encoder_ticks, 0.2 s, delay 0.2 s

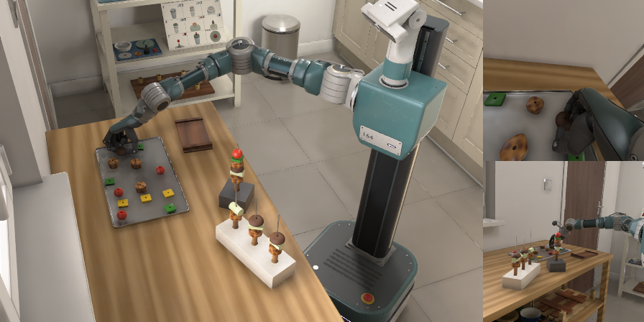R joints 99 84 -110 72 70 -43 67, 537 -652 762, 31 16 -94, 47 -88 1, 19, tips 17 22 107, 17 68 108, 6 44 74, -10 40 66, -21 39 59. Torso joints 494. Base. Camera 1335 469 1820, -61 -48 -63, -63 78 2
3175,3009,800,2865,2848,1554,2814,19,17,22,107,17,68,108,6,44,74,-10,40,66,-21,39,59,494,0,0,2048

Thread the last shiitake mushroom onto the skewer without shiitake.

3183,3010,809,2867,2848,1540,2807,14,17,26,106,17,64,107,6,44,68,-10,40,60,-20,40,55,494,0,0,2048
